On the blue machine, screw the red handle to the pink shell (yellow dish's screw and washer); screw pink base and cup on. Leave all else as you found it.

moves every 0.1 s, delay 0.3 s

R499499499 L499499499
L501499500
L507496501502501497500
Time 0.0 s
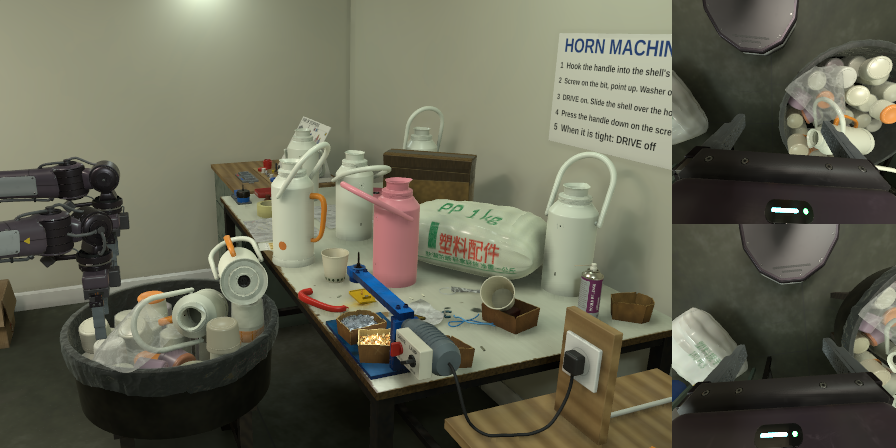C518 R380654548500600500470500596110e317592483 L365644614500600500471500596110e277591592

L518490502504504494500
L531483504506506490500
R500500500 L544475504507508485500
L554466502509511481500
L561457497511514478500
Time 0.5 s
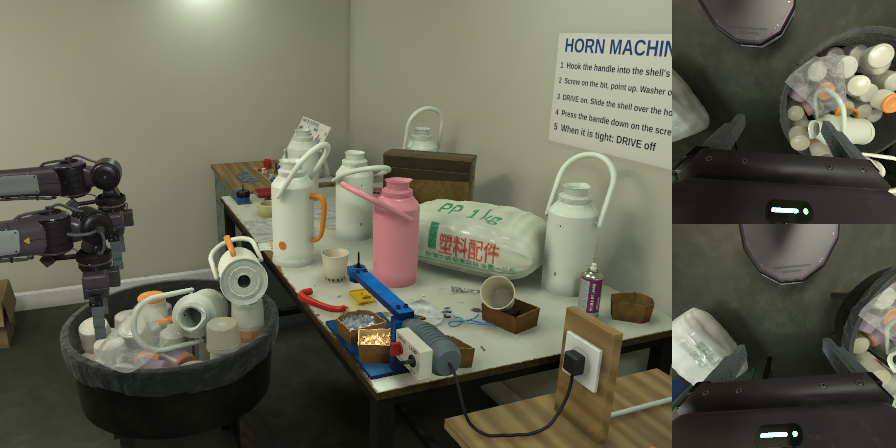C518 R380654548500600500470500596110e317592483 L371641615506600504474498597110e278591594

L566448491511516476500e524497529
L567439483511518473500e527494532
L564432474511522472500e528491535
L557428463510525472500e529487537
L547428452509528473500e529482538
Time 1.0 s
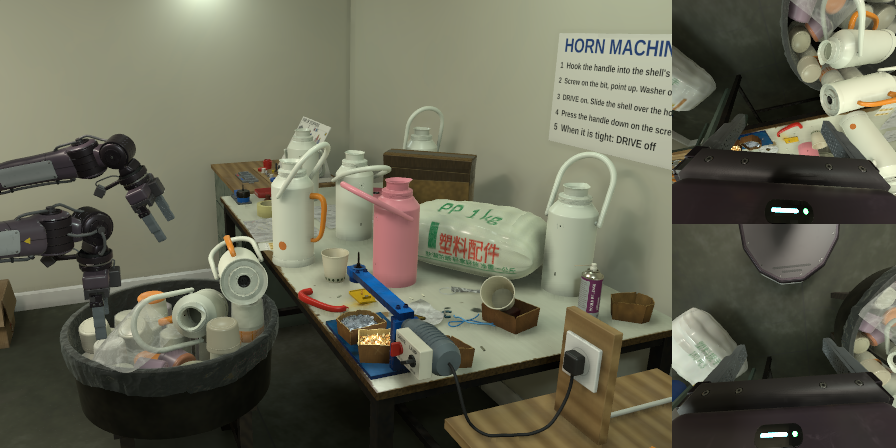C518 R380654548500600500470500596110e317592483 L403619614546588515495485599110e288591605

L534434447509530476500e529478539
L521443452510530480500e528474539
L511453461512528485500e527470537
L504462468514527489500e525466535
L497470475515526492500e522462533
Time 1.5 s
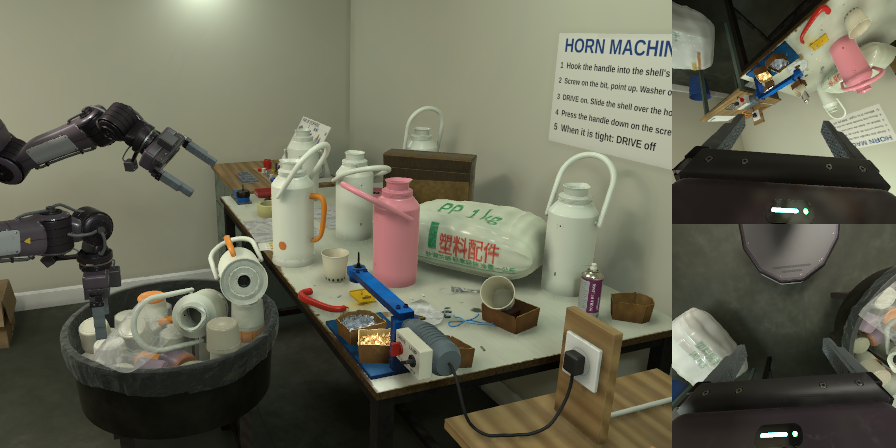C518 R380654548500600500470500596110e317592483 L429583591584554494531461587110e304582626

L491479482515524496500e518460531
L486487491515522500500e515458529
L483493500514519503500e510458527
L480498510514516505500e506459524
L479500517513513507500e502460521
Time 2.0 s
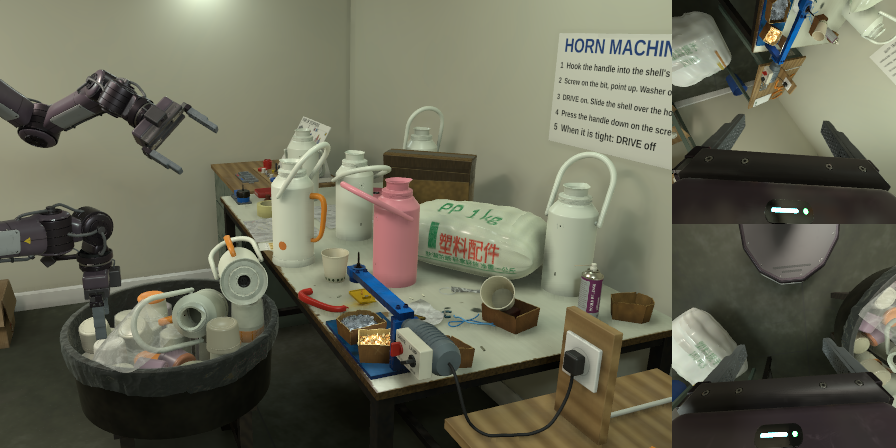C518 R380654548500600500470500596110e317592483 L429566577582546467557436551110e316564645

L478501523512510509500e499462518
L478501527511507510500e497465515
L477501529510505510500e494469513
R499499499 L478499528508503509500e492472511
L479498527506501509500e491476509
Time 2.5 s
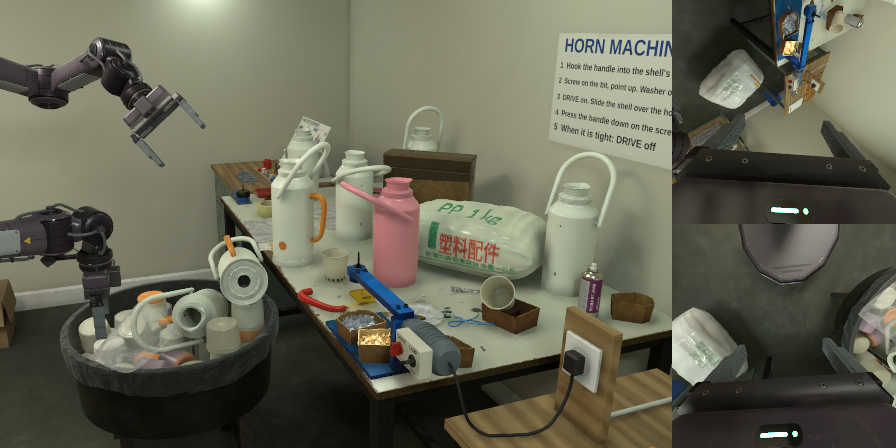C518 R380654548500600500470500596110e317592483 L418566586566565461574436518110e318542658

L480498525505500509500e493480506
L483498521505499508500e494483505
L486498516504499506500e496488503
L489497511502499504500e496493502
L492498507501499503500e498496501
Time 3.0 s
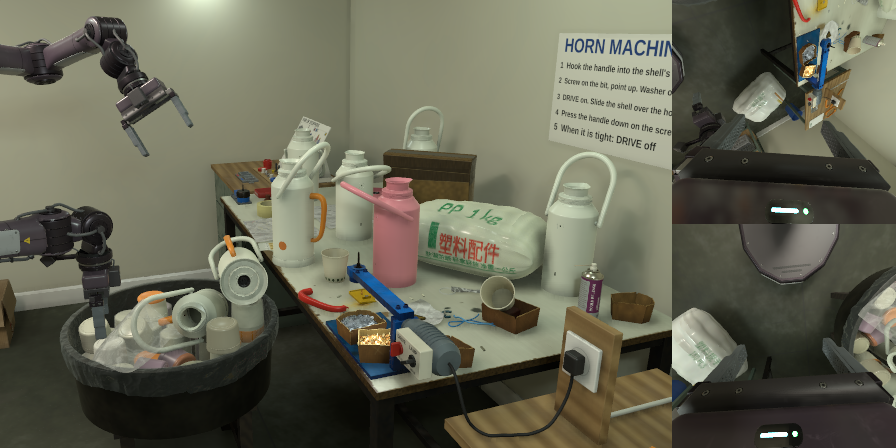C518 R380654548500600500470500596110e317592483 L407566602552579468585447508110e312527664

L496499503e501496500
hold
hold
hold
hold
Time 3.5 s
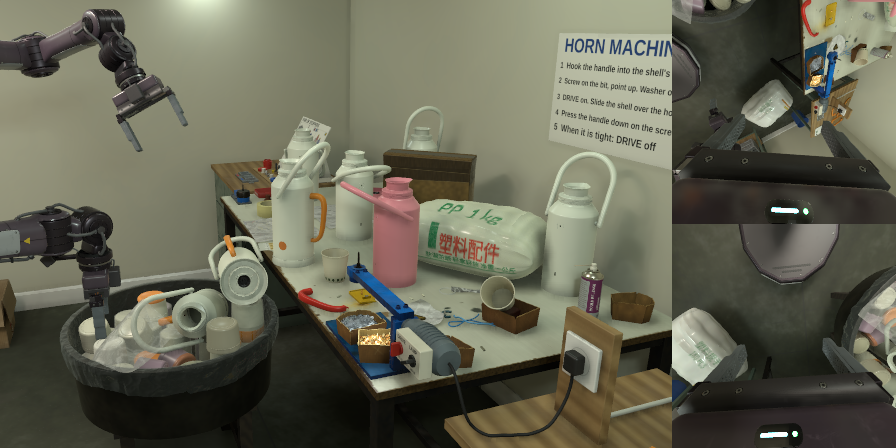C518 R380654549500600500470500596110e317592483 L403565607548583471588452508110e310523665

hold
L498498497
hold
L498499498
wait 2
R499500499501498499500 L504497496499500500500
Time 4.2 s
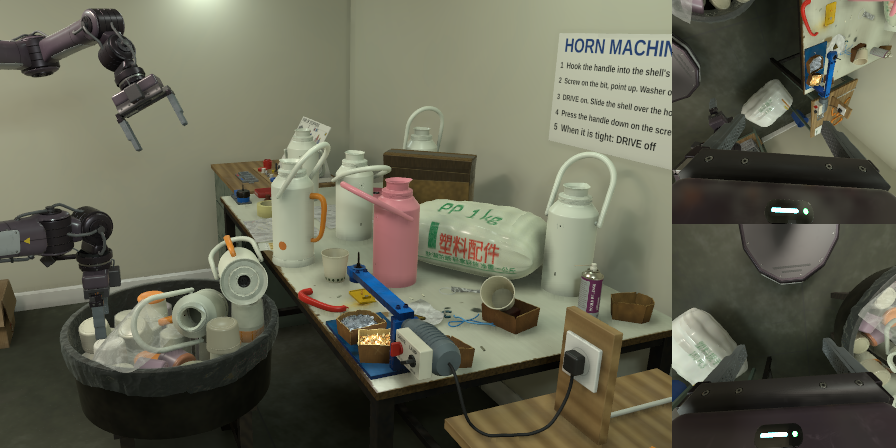C518 R380654548500600500470500596110e317592483 L403565607548583471588452508110e310522665

R499500499501495499500 L509494492498500500500
R500501498502491499500 L517489485496499501500
R500502497504488498500 L526485480495498502500
R499502497505485497500 L533484477498497502500e539490482
R499501498505484496500 L537486478502497502500e542478478
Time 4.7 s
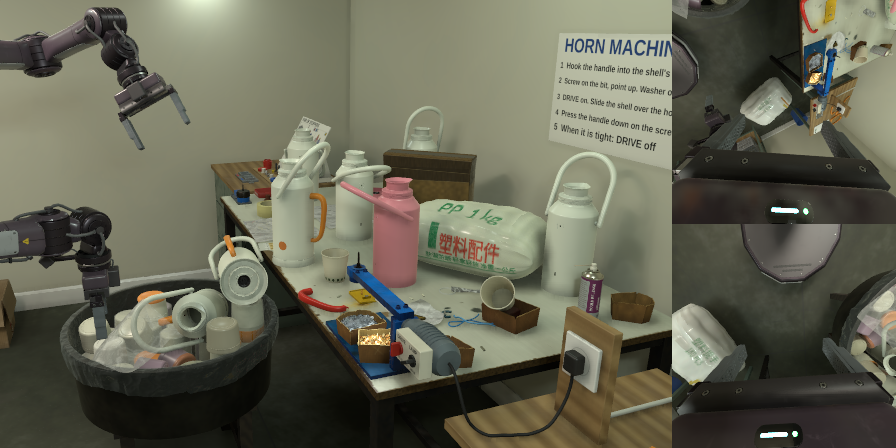C518 R380654549501600501465499594110e317592483 L406563605548582470588453510110e312522665

R499501497504483495500 L535492485508497503500e541469473
R498501497504483495500 L530501493513498504500e537466470
R497501497504484495500 L522510499515499505500e532471469
R497501497503484494500 L514516503515500507500e527476469
R497500498502483493500 L508518505514500508500e523481470
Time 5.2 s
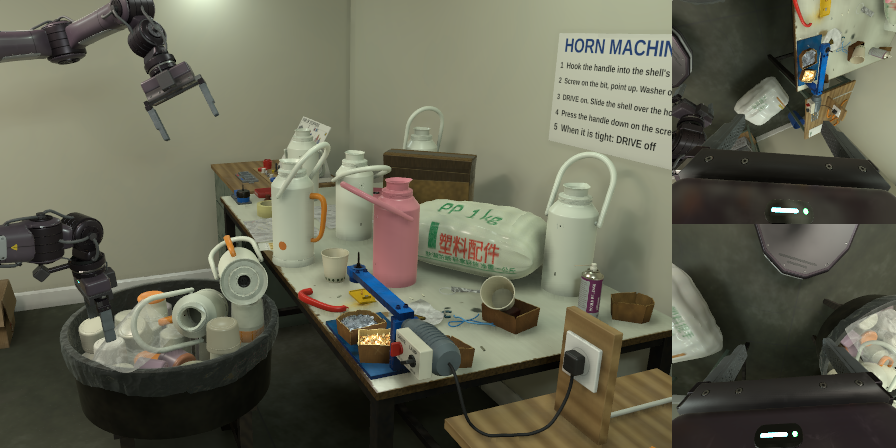C518 R380655548506599510439496579110e312591480 L425558595544586475590457512110e332514654

R496499498502484492500 L505516505512500507500e519484472
R495499498502485492500 L502512504508501505500e514490479
R494497498501485491500 L501506502505501503500e508493486
R494495500499485490500 L499502501
R493493502497485490500 L498500500501500500500
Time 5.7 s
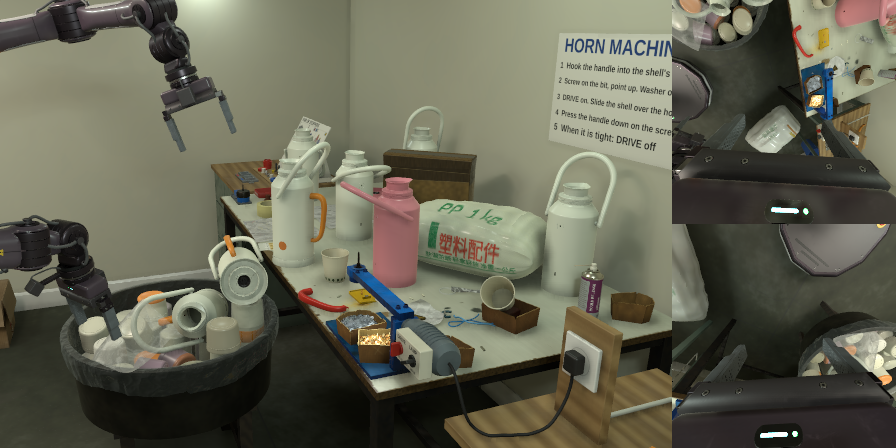C518 R378655546514597518418502557110e311590471 L432566597533595498595468502110e346501638

R491490504496485490500
R490486506495486491460
R489482509493486493460 L499500500
R488480512492487495460
R492487508494492497500
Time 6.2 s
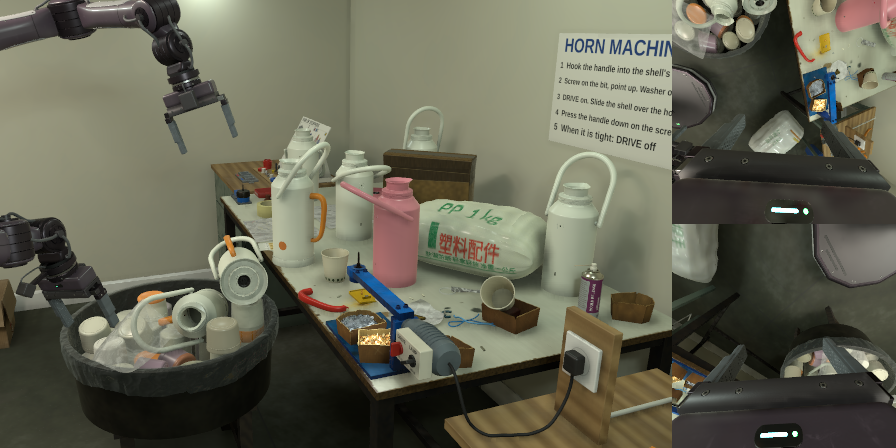C518 R375652547526595520407520531110e322586456 L432567598531595501595469501110e348499635

R497495503e497503506
R498498501500499500460e488504506
R493490507497494501469
R491478515493488500500
R491472520492485501500
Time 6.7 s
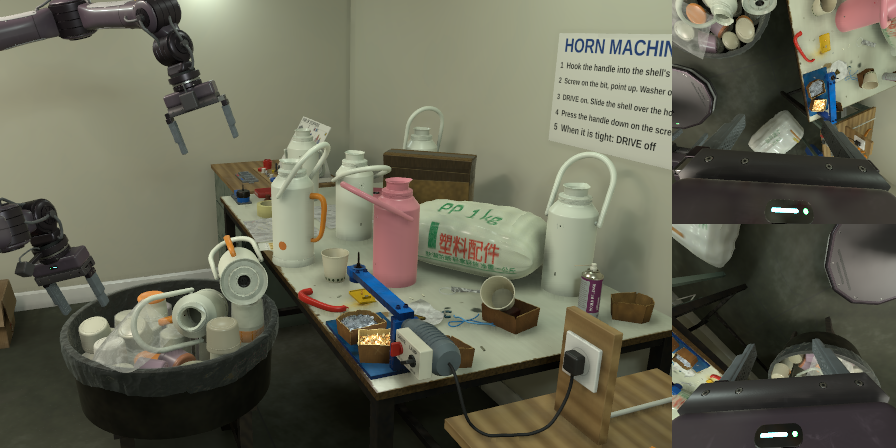C518 R371645551530594515405528514073e333584455 L432568598531595501595469501110e348499635

R491470522492484503500
R490469523492484504500
R491468522492484504500
R493468521493485503500
R495470519494487503500
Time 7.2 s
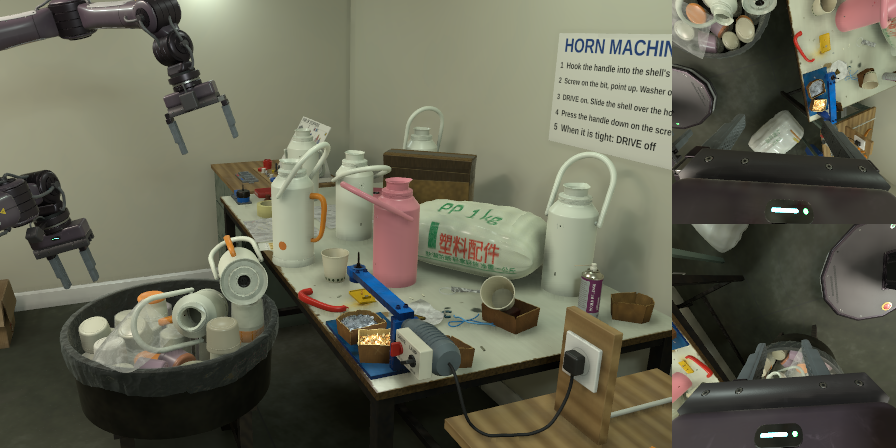C518 R367633560523597510404525487050e331588466 L432568598531595501595469501110e348499635

R497477513495491502500
R498485508497494501500
R498493503 L499499499
hold
hold
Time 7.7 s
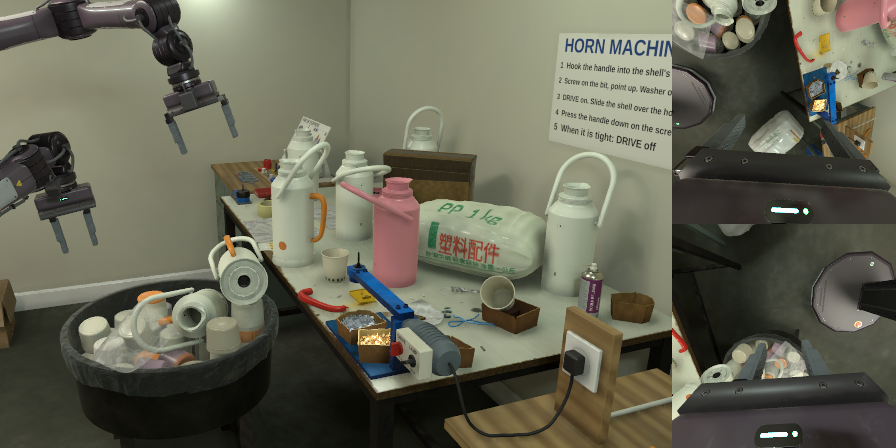C518 R365618570517599503409517463050e328591486 L432568598531595501595469501110e348499635

R499499499
hold
B502499501
B505498502
B510497504
B514496505
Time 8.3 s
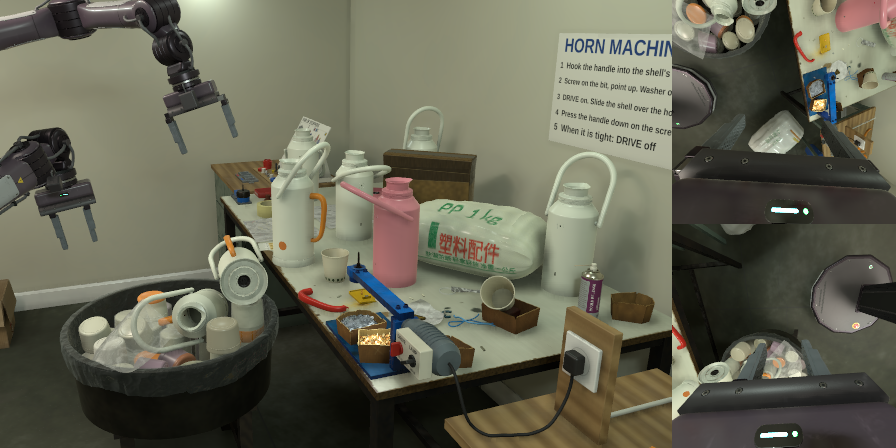C518 R364617571517599503409516461050e328591488 L432567598531595501595469501110e347499635

B518495507
B522494508
B526493510
B530492512
B533491513
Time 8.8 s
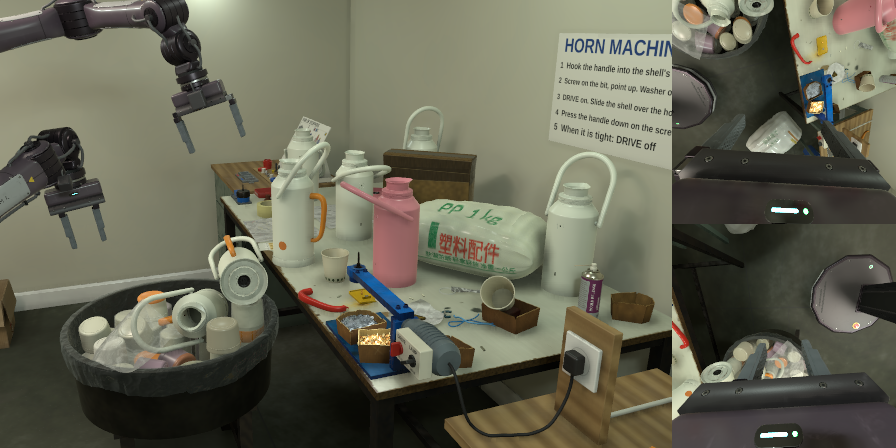C518 R370617572517599503410516460050e335591489 L437568600531595501595469502110e352499636

B536490514
B539489515
B542488516
B544487517
B546487518
